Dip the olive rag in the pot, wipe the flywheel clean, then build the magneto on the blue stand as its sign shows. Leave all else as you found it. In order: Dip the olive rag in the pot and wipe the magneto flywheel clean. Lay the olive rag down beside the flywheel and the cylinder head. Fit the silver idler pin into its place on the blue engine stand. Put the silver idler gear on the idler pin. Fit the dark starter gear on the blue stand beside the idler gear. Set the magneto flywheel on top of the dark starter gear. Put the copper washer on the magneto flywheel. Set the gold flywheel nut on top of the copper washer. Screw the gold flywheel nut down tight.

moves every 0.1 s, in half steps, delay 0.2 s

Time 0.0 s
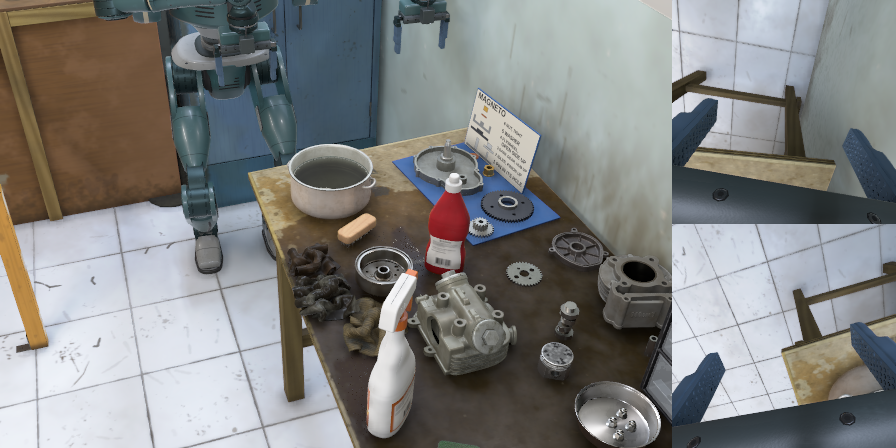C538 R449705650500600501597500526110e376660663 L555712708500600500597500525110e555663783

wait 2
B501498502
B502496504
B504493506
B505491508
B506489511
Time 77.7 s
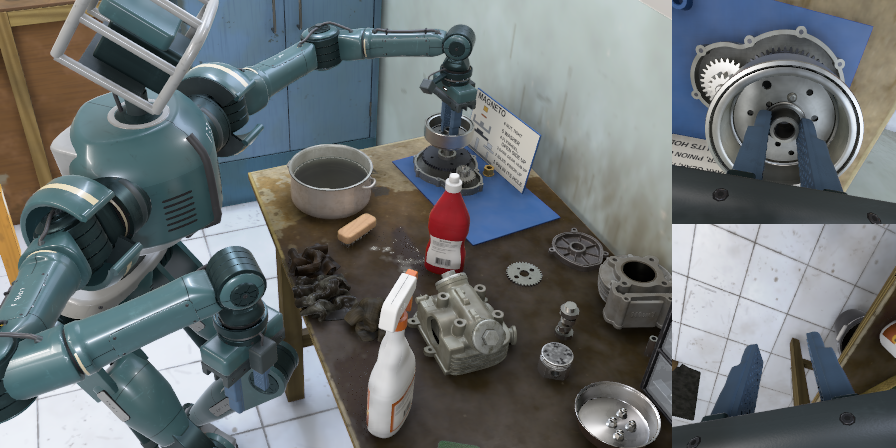C538 R470708421500600500561500579040e401670397 L566724622500600499459500591024e493679640

L498518499
L498512499
L497508498
L497506498
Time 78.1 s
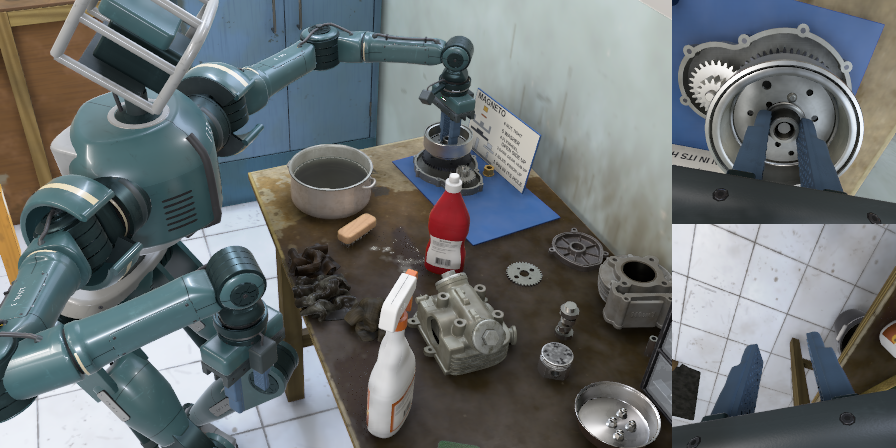C538 R470708421500600500561500579040e401670397 L566731623500600500459500591024e492679641

L497506498
L497504498
L497500498
L497500498500500500500
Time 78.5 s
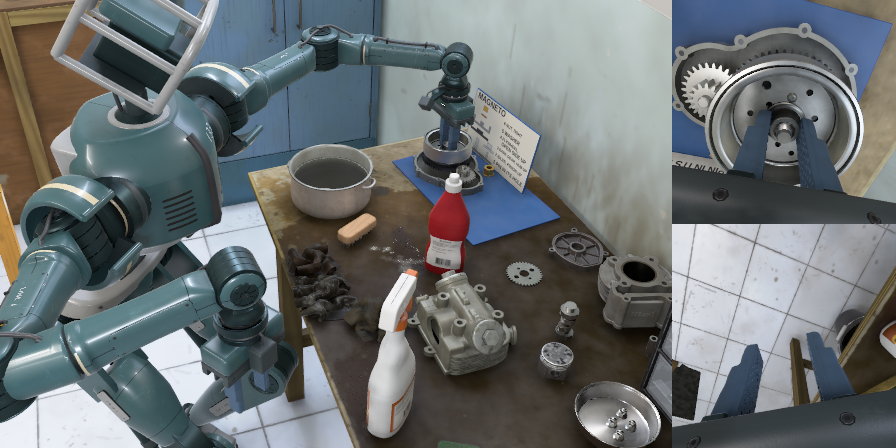C538 R470708421500600500561500579040e401670397 L566734623500600500459500591024e492680641

hold
hold
L500492500500500500500
hold
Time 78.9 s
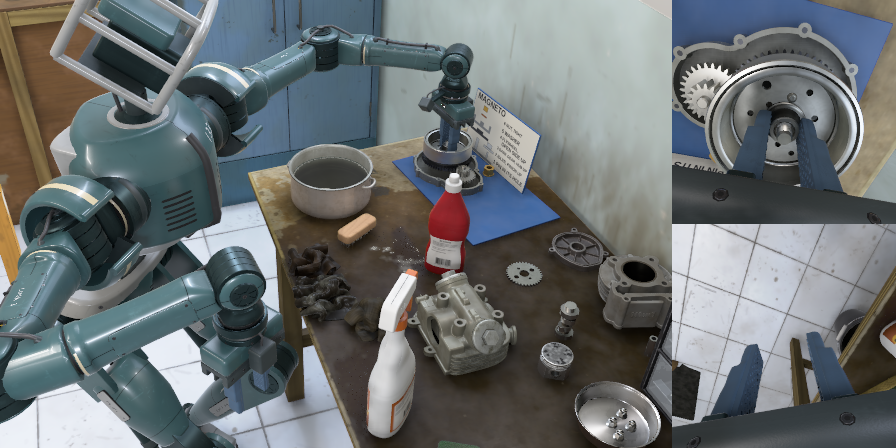C538 R470708421500600500561500579040e401670397 L566734623500600500459500591024e493680641

hold
L498492499
L498498499500500500512
L497502498
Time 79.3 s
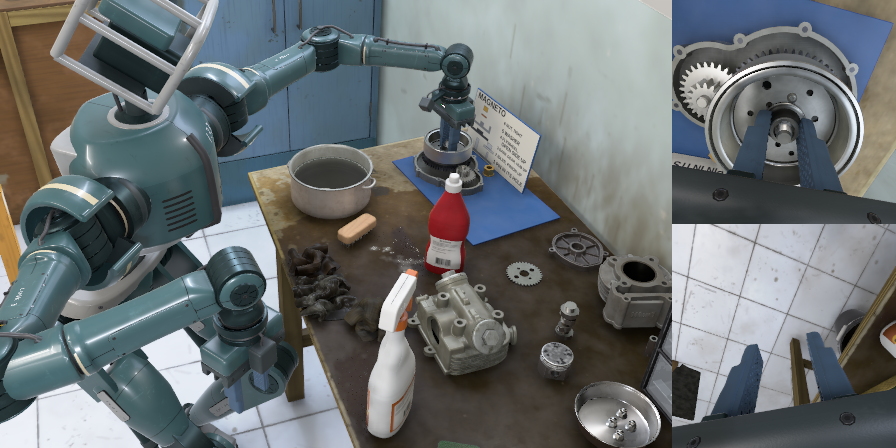C538 R470708421500600500561500579040e401670397 L566734623500600500459500591024e492680641

L497506498
hold
hold
L498500499
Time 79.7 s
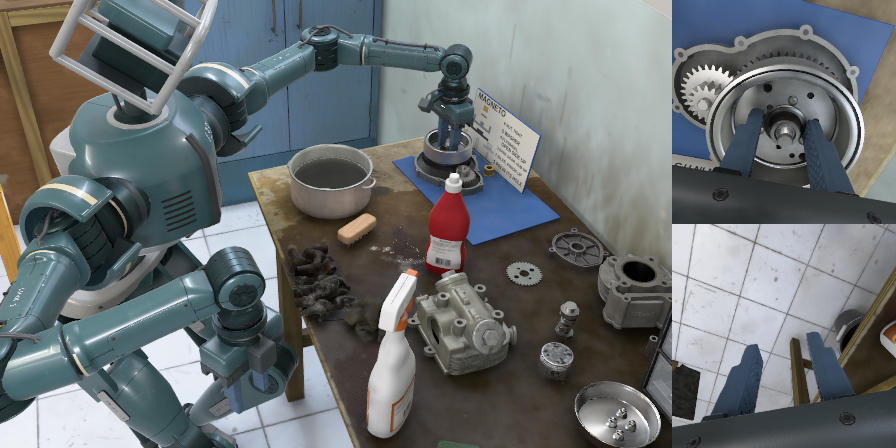C538 R470708421500600500561500579040e401670397 L566734622500600500459500591036e492680641

L498496499
L499476502
L501452503
L503444506500498500500
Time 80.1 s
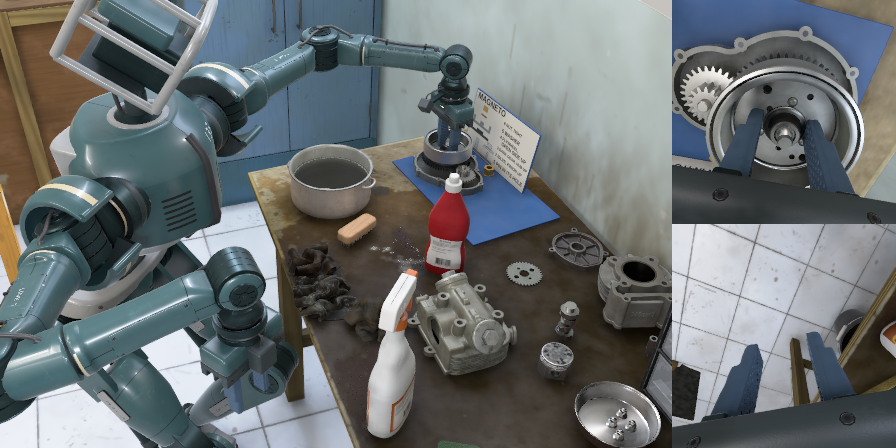C538 R470708421500600500561500579040e401670397 L565734622500600500459500591036e492680641

L507450516500492500500
L512468535501482498500
L520490553503470495500
L524502562506464494500
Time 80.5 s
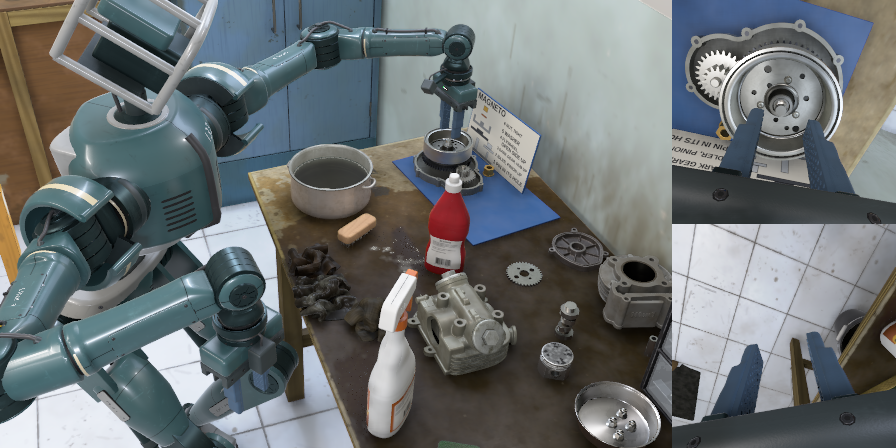C538 R470708421500600500561500579040e401670397 L567723625501600500455500589036e493678640

L524504562506464494500
L521506559506466494500
L520512553506466494500
L515524539503476495500
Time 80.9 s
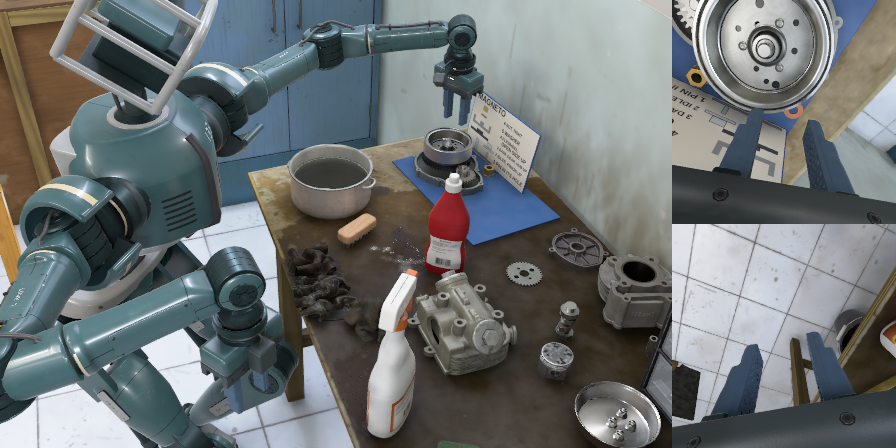C538 R470708421500600500561500579040e401670397 L572723638504600504434500575036e494678639

L509532521
L502524508
hold
hold
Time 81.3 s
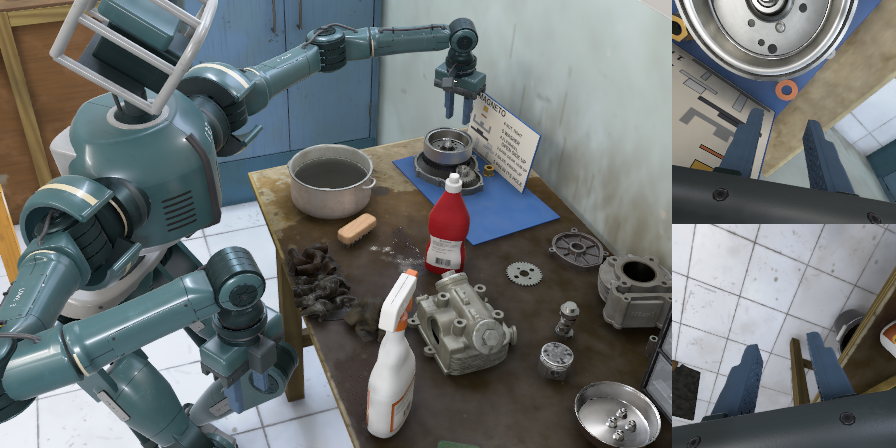C538 R470708421500600500561500579040e401670397 L574728645506600507424500565036e496679638

L500500500
L500502500
L500516500499500502500
L498534499
L500540500499500502500
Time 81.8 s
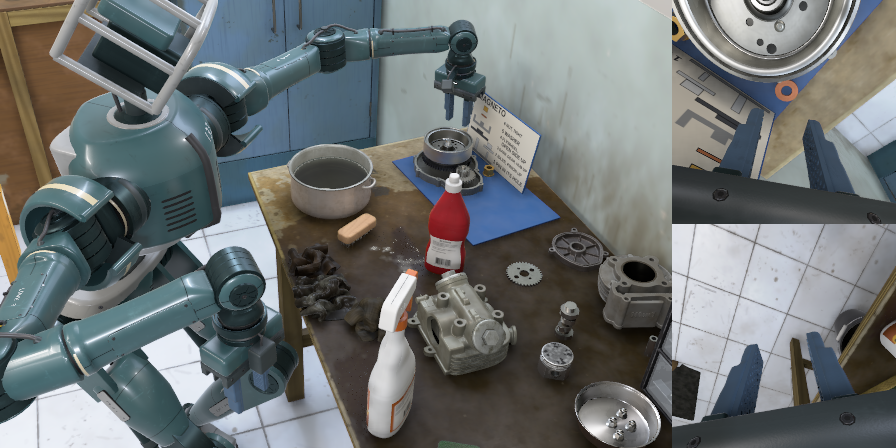C538 R470708421500600500561500579040e401670397 L574729645506600507424500565036e496679638

L499536502
L500532500
L500532500e502502501
L500532500e500502500
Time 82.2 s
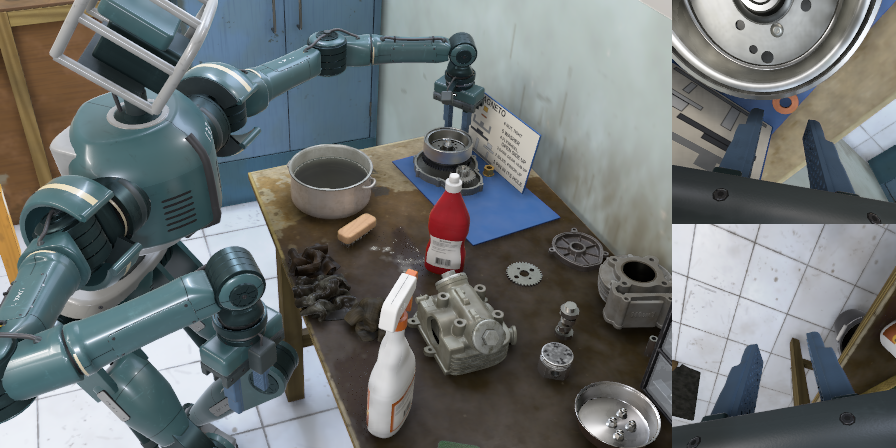C538 R470708421500600500561500579040e401670397 L574737645505600506424500565036e496681638

L500532500e503504499
L500532500
L500528500
L500518500
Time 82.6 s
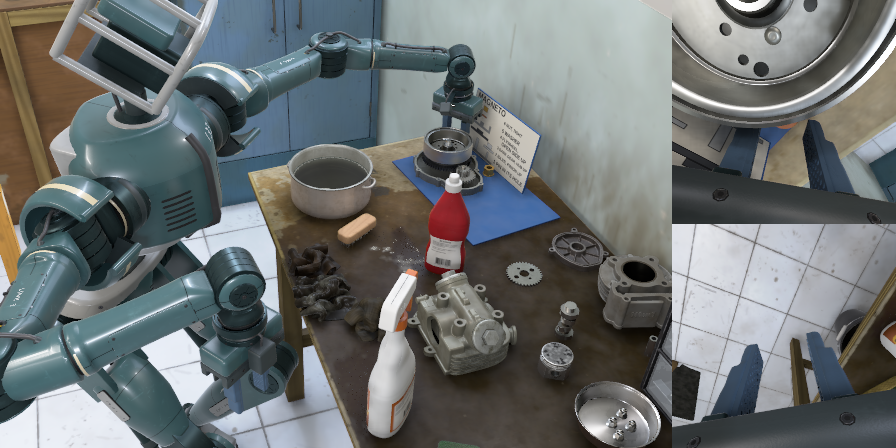C538 R470708421500600500561500579040e401670397 L574744645505600506424500565036e496682638

L499508502
hold
L500500500500500500464
hold
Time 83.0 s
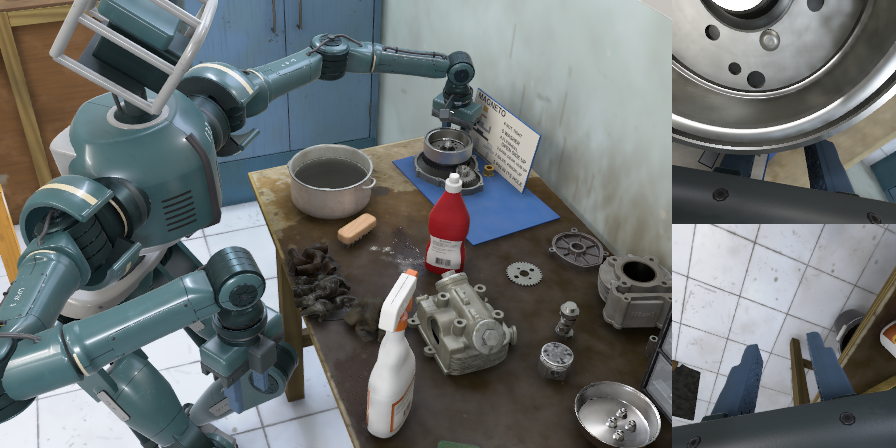C538 R470708421500600500561500579040e401670397 L574748645505600506424500565036e497683637

hold
hold
hold
hold
hold
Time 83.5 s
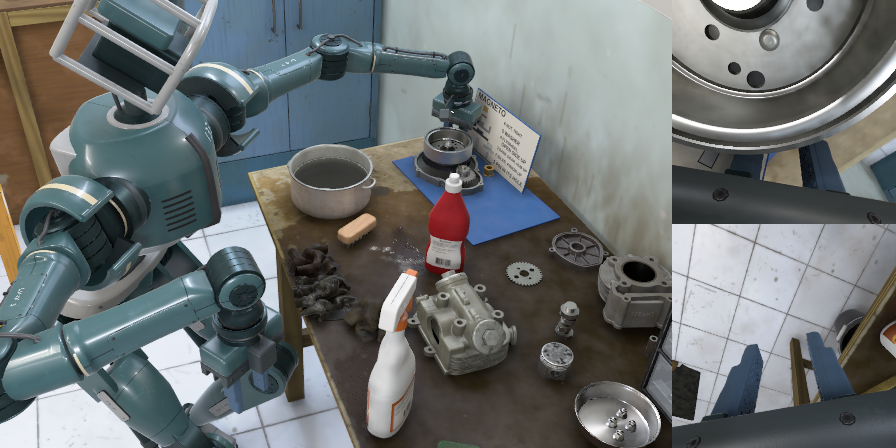C538 R470708421500600500561500579040e401670397 L574748645505600506424500565026e497683637

hold
L502500501
L501502503
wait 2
L500478500
L500454500
L500428500
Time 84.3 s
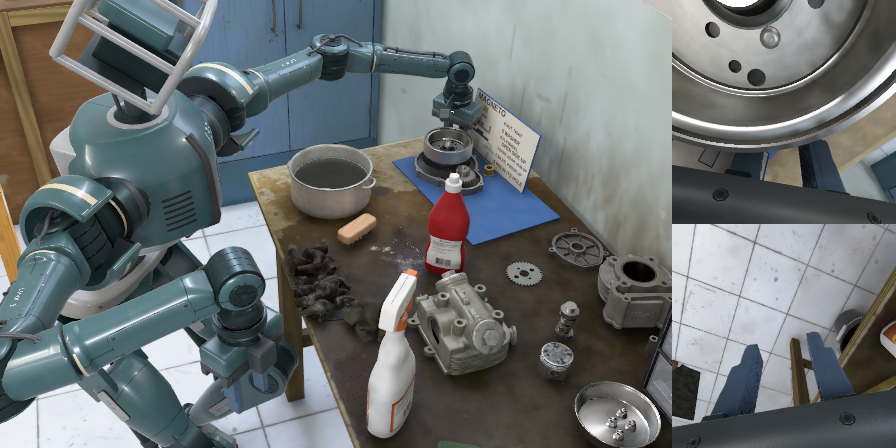C538 R470708421500600500561500579040e401670397 L574748645505600506424500565026e497683637

L498416499
L497422494500502500500
L495436485499506502500
L490460469499516502500
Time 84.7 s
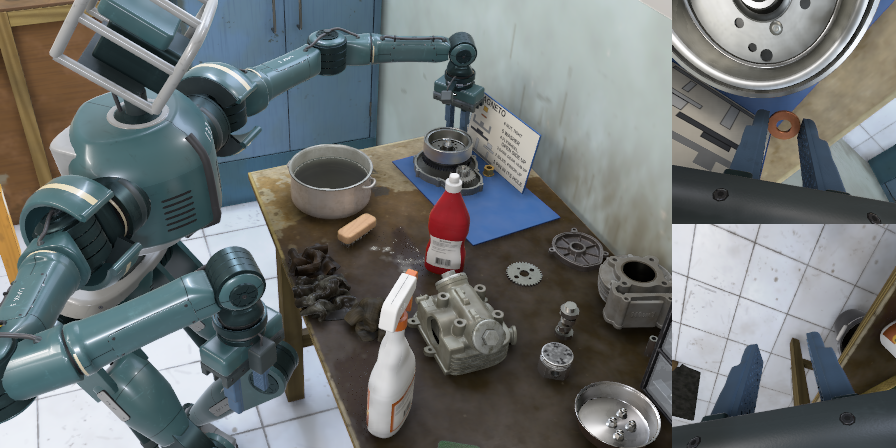C538 R470708421500600500561500579040e401670397 L574734645505600506424500565026e496680638

L485484454500528500500
L481496445500534500500
L479500441500534500500
L478500439500534500500
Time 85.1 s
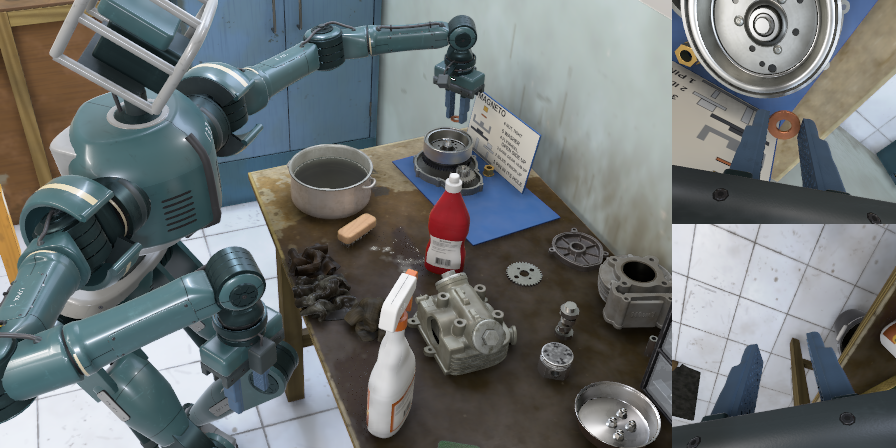C538 R470708421500600500561500579040e401670397 L572724639506600505433500574026e494678639

L479502441497532501500
L484512456497524501500
L490520473500514500500
L495516488500506500500
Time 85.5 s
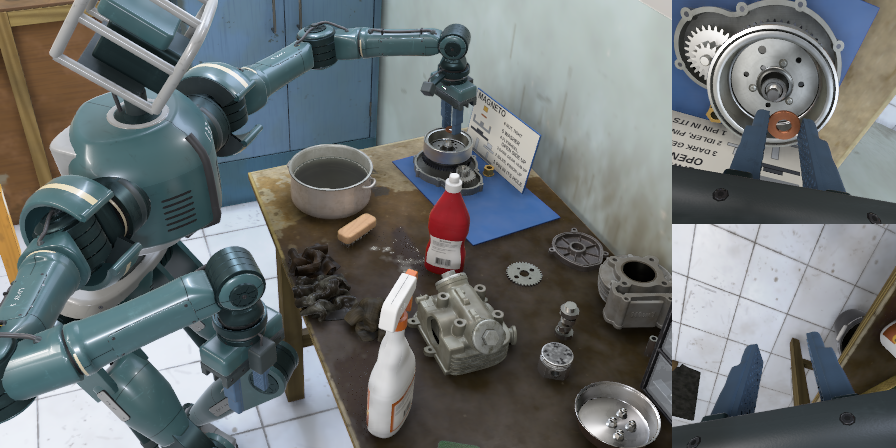C538 R470708421500600500561500579040e401670397 L567724626507600504453500588026e491679642

hold
hold
hold
L500500500
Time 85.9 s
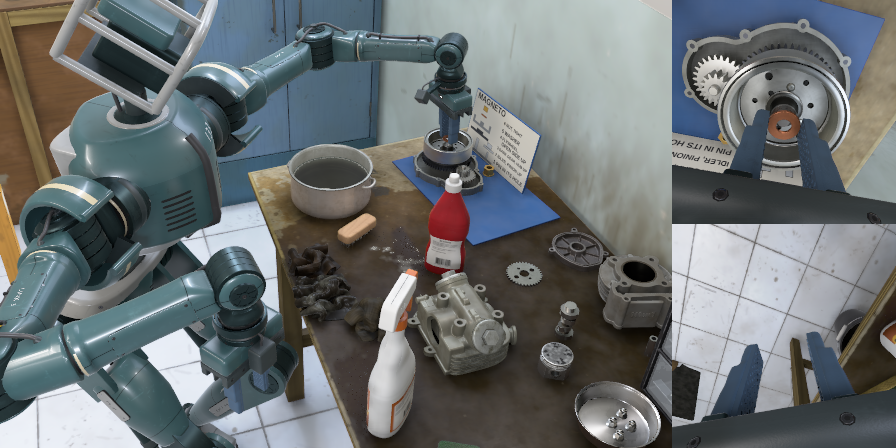C538 R470708421500600500561500579040e401670397 L566727623507600503459500591026e490680643

L501504498
L501508498
L501510498
L500510500
L500510500
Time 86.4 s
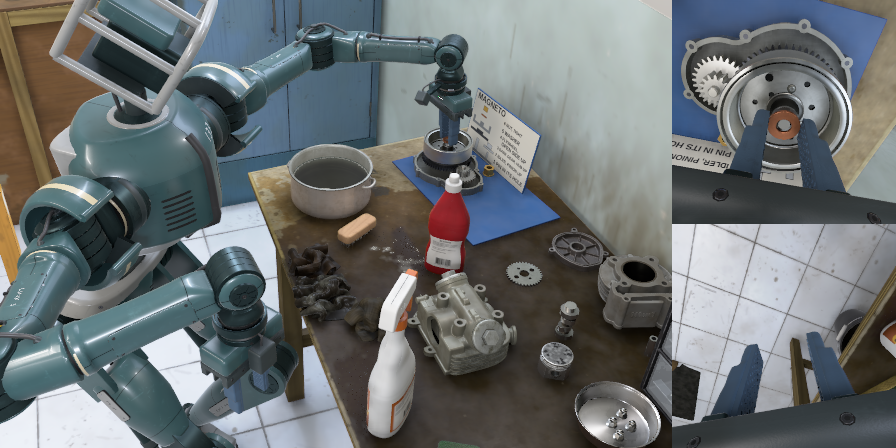C538 R470708421500600500561500579040e401670397 L566728623507600503459500591026e490680643

L500508500
L500508500
L500508500
hold
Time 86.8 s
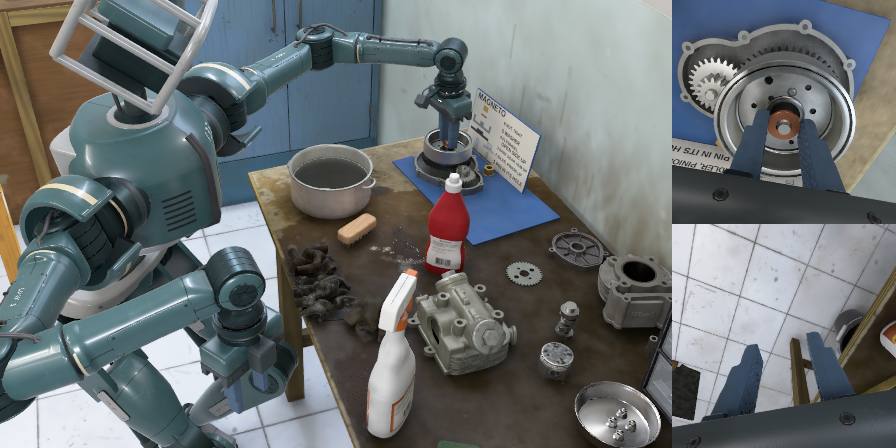C538 R470708421500600500561500579040e401670397 L566730623507600503459500591026e490680643

hold
L500500500
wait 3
L500502500500500500510
L500504500500500500508
hold
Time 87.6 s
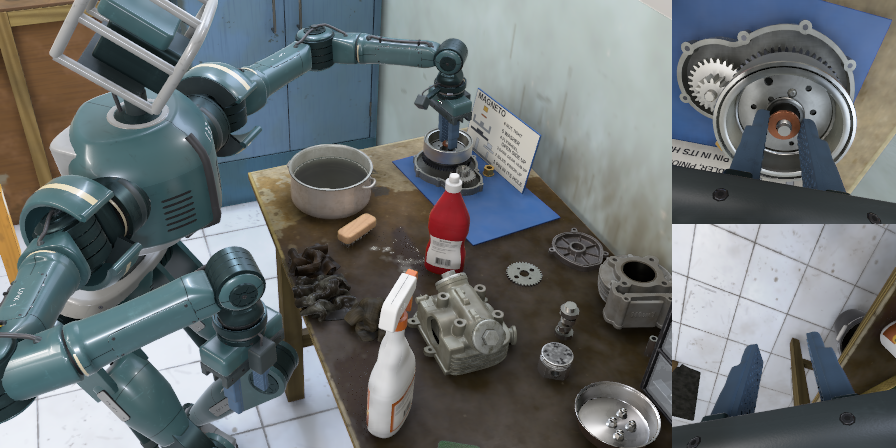C538 R470708421500600500561500579040e401670397 L566730623507600503459500591026e490680643

hold
hold
hold
L500492500
L500472500
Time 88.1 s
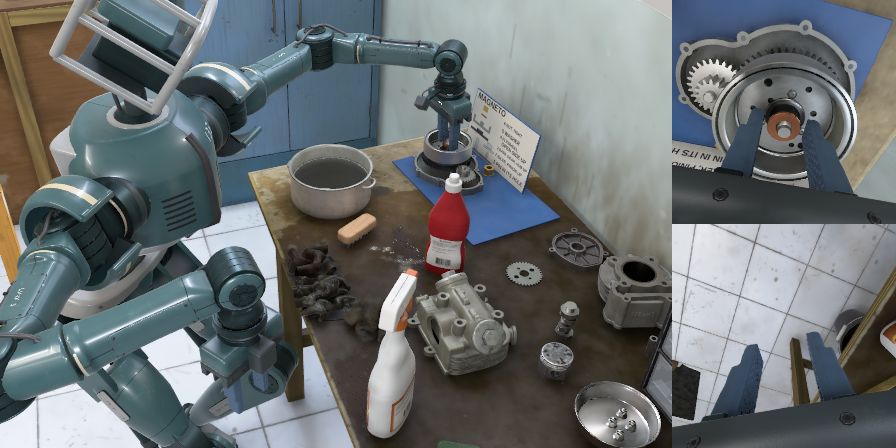C538 R470708421500600500561500579040e401670397 L566731623507600503459500591034e490680643

L510460499501504498500
L532466493502514497500
L554480487501522494500
L567492484502528492500
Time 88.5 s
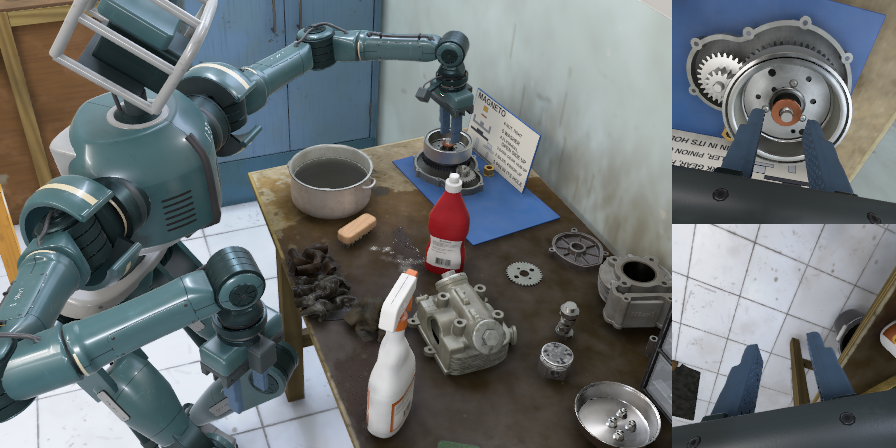C538 R470708421500600500561500579040e401670397 L567725622508600503461500592034e491679642

L573500482503530490500
L573504482503530490500
L561508487503526490497
L542518492501516494500
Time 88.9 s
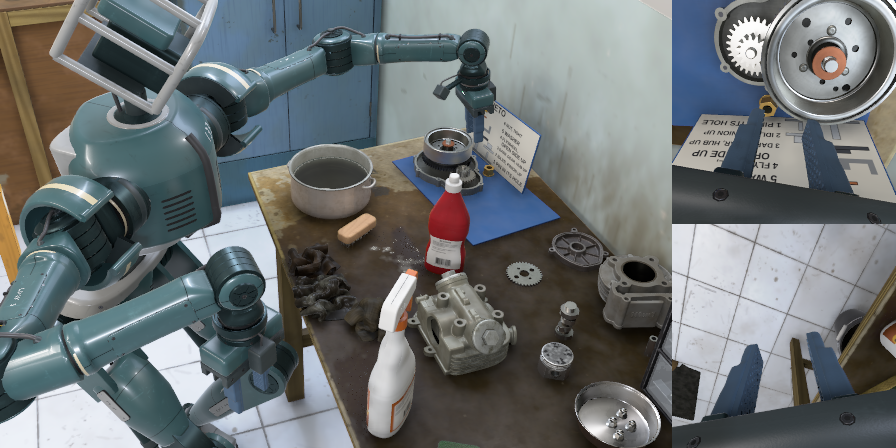C538 R470708421500600500561500579040e401670397 L582724619514599502481500598034e500679634

L521522496
L507514500501502498500
L502504501501500498500
hold
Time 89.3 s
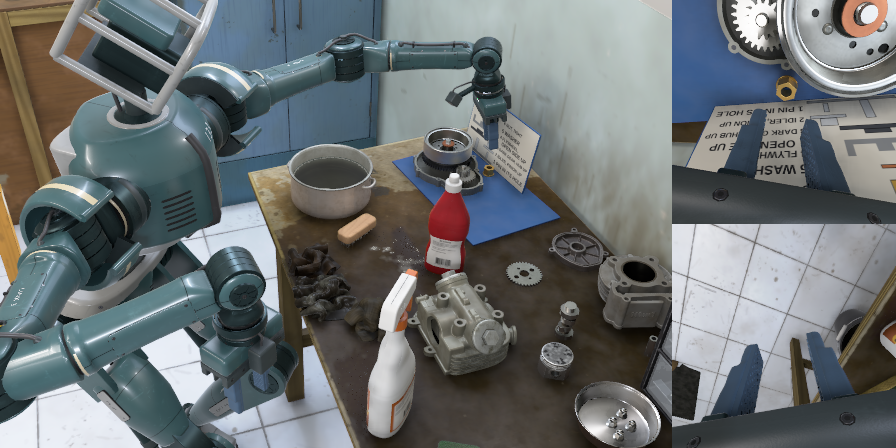C538 R470708421500600500561500579040e401670397 L590727617517599501491500600031e506680628

L500500500
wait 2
L500520500500498500500
L503538499500496500500
L502542501
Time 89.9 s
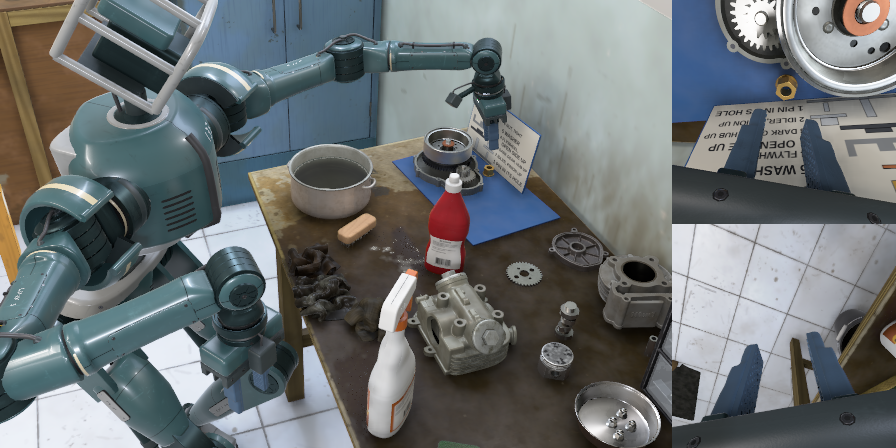C538 R470708421500600500561500579040e401670397 L590727617518598502491500600031e506680628

L500536500e499506502
L500532500e502500501
L500532500e500504500
L501532498e498512499
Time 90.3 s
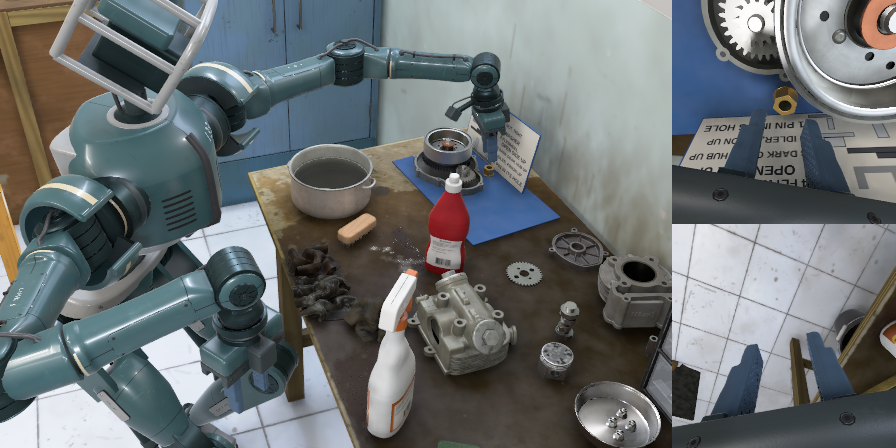C538 R470708421500600500561500579040e401670397 L590736617517598502489500599031e506682628

L500532500
L500530500
L500526500
L500516500
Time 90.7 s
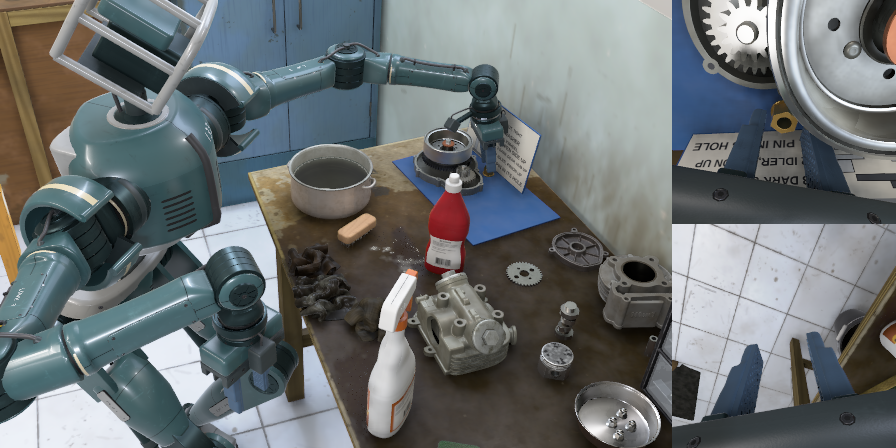C538 R470708421500600500561500579040e401670397 L590743617517598502490500599031e506684627

hold
hold
L500500500500500500469
hold
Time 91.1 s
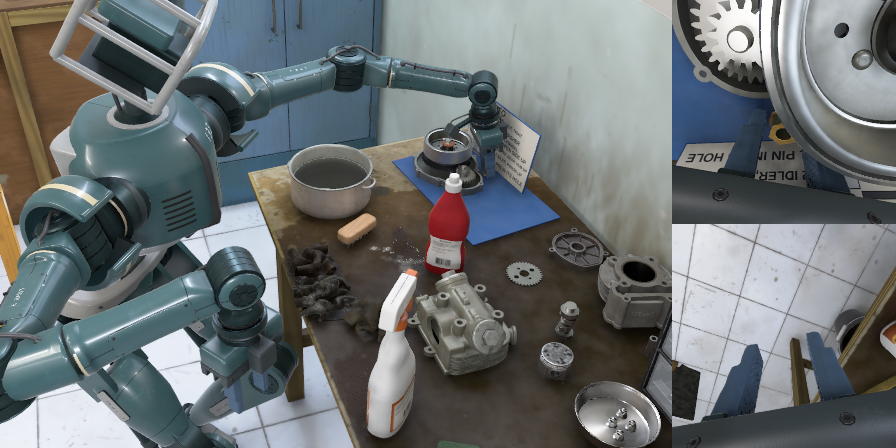C538 R470708421500600500561500579040e401670397 L590746617517598502490500599031e506685627

hold
hold
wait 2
L500478500
L500454500
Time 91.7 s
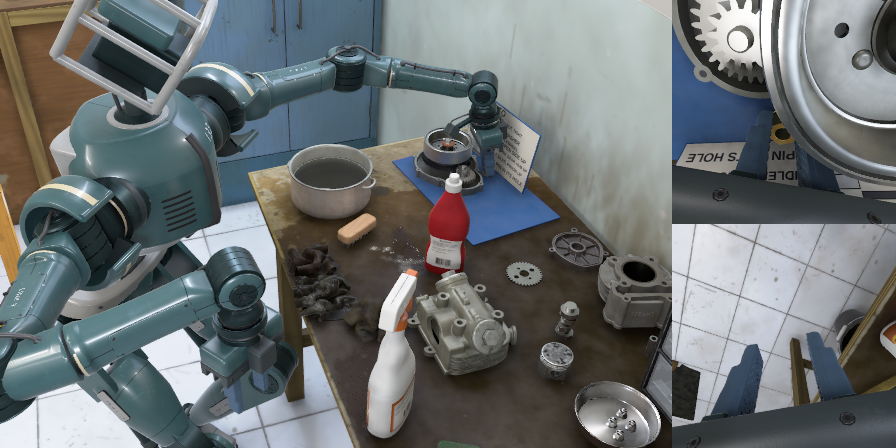C538 R470708421500600500561500579040e401670397 L590746617517598502490500599021e506685627

L500430500
L497418501
L485416503
L466428506
